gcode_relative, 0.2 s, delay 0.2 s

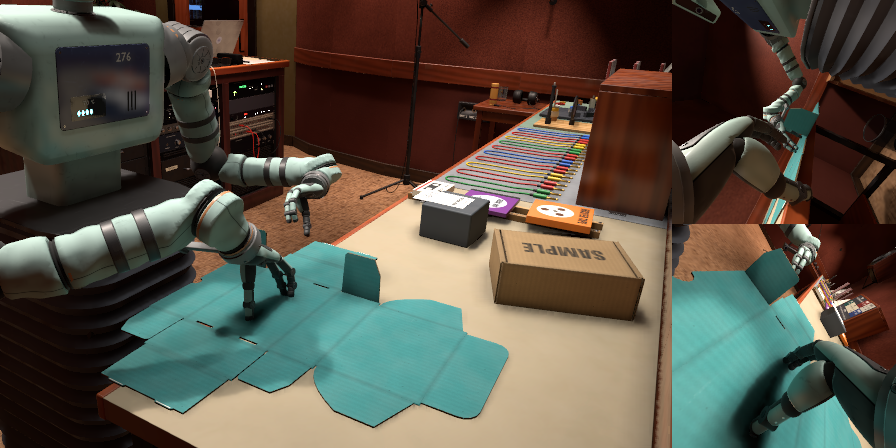R 445 -18 833, 18 1 -98, 5 100 2, 80, tips 13 -7 104, 18 86 105, 3 85 105. L 321 263 845, 40 -61 -69, 4 76 -65, 61, tips 12 -3 105, 18 -77 105, 3 -76 105. Base. Camera 910 -662 1278, -44 82 -36, 87 49 4

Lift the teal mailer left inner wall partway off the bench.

T1 G91 G1 X0.0 Y0.0 Z0.0 A0.0 B0.0 C0.0 S65.0
T2 G91 G1 X18.5 Y-3.3 Z-20.6 A0.1 B-1.4 C1.8 S61.1
